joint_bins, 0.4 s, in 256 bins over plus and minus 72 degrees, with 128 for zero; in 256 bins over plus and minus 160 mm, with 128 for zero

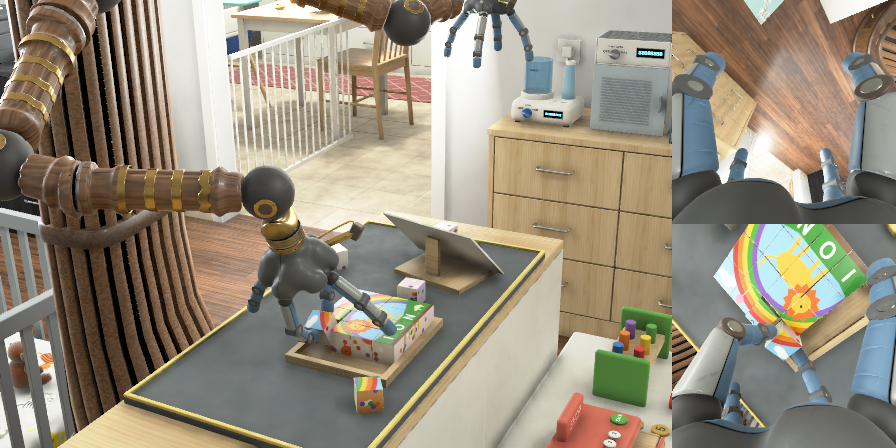R joints 84 61 -100 102 78 -74 114, 586 -398 72, 9 37 -92, -7 -92 -38, 36, tips 0 -27 178, 132 0 168, 0 29 179, -131 0 169. L joints 14 65 60 81 -58 -112 9, 575 755 289, 0 0 -100, 0 -100 0, 195, tips 0 110 179, 110 0 179, 0 -110 179, -110 0 179. Torso joints 466. Base. Camera 1180 -1656 801, -38 85 -37, 92 39 -4

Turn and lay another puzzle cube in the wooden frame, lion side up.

128 127 127 127 127 129 127 28 128 128 128 128 128 128 128 129 129 128 128 128 128 128 128 128 128 128 128 255 128 128 128 128 128 128 128 128 128 128 128 128 128 128 128 128
